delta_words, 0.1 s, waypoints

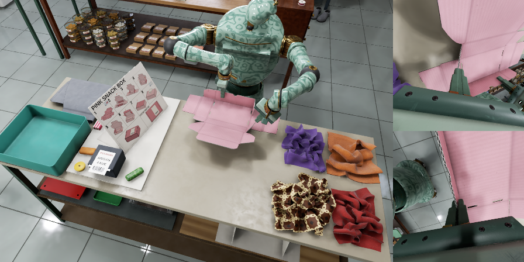R 141 1078 1101, 1 100 -6, -32 -6 -95, 2. L 292 1024 877, -26 93 26, -71 -36 61, 0. Base. Camera 1927, 0 78 62, 100 0 0

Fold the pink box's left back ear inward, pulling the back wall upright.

R right 0 tipaway 0 close 2 L left 3 down 11 away 2 tipaway 0 open 40 B500500500
